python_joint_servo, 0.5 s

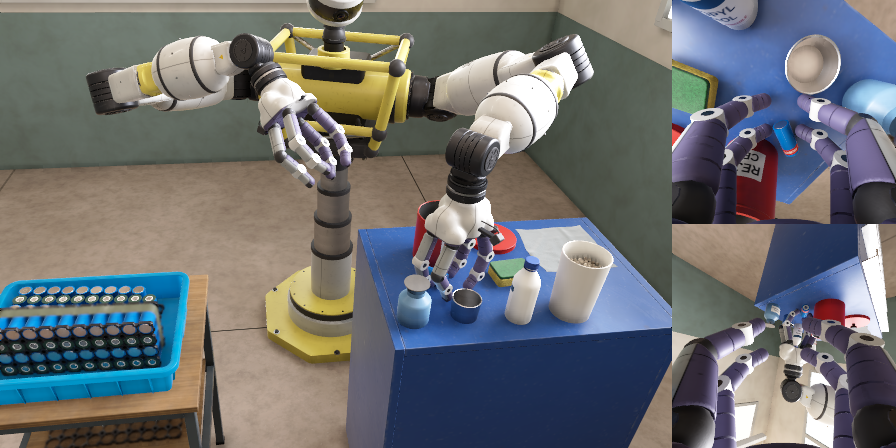R joints 101 26 -71 108 83 -65 -74, 690 109 379, 41 65 -64, -90 39 -18, 60, tips 30 -43 235, 29 42 235, -29 43 235, -29 -42 235. L joints -50 142 46 84 -58 78 -13, 780 434 167, 0 0 -100, 73 -69 0, 42, tips 29 34 234, 29 -34 235, -29 -34 234, -29 34 235. Torso joints 437. Camera 1875 354 1008, -82 -15 -55, -20 98 3
right.servo_j([1.767, 0.452, -1.238, 1.878, 1.454, -1.131, -1.287])
right.gripper.move(0.060)
right.move_thumb(0.030, -0.043, 0.235)
right.move_index(0.029, 0.042, 0.235)
right.move_middle(-0.029, 0.043, 0.235)
right.move_ring(-0.029, -0.042, 0.235)
left.servo_j([-0.871, 2.484, 0.808, 1.462, -1.004, 1.369, -0.220])
left.gripper.move(0.042)
left.move_thumb(0.029, 0.034, 0.234)
left.move_index(0.029, -0.034, 0.235)
left.move_middle(-0.029, -0.034, 0.234)
left.move_ring(-0.029, 0.034, 0.235)
torso.move(0.437)

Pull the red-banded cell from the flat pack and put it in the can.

right.move_thumb(0.030, -0.042, 0.234)
right.move_index(0.029, 0.043, 0.235)
left.servo_j([-0.870, 2.485, 0.807, 1.468, -1.003, 1.366, -0.214])
left.gripper.move(0.018)
left.move_thumb(0.029, 0.022, 0.234)
left.move_index(0.029, -0.020, 0.235)
left.move_middle(-0.029, -0.026, 0.234)
left.move_ring(-0.029, 0.026, 0.234)
